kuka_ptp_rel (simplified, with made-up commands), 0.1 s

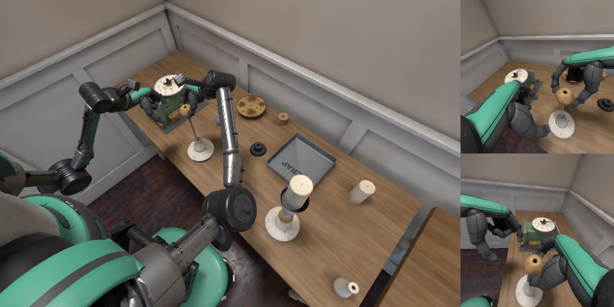R joints 60 13 -43 73 78 -76 -2, 526 59 266, -37 33 -87, 63 78 3, 39, tips 13 18 124, 24 71 125, 7 71 125, -11 43 56, -22 42 51. L joints 22 13 -19 130 3 -102 61, 472 119 275, 21 -36 -91, -87 -49 0, 40, tips 15 -9 124, 15 -84 126, 6 -44 74, -10 -40 66, -21 -39 59. Torso joints 329. Base. Camera 174 -375 794, 42 33 -84, 51 -86 -8

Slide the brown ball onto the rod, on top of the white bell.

R: PTP_REL {A1 -0.12, A2 0.04, A3 -0.01, A4 0.07, A5 -0.03, A6 0.07, A7 -0.04}
R: GRIP(23.4)
L: GRIP(40.2)
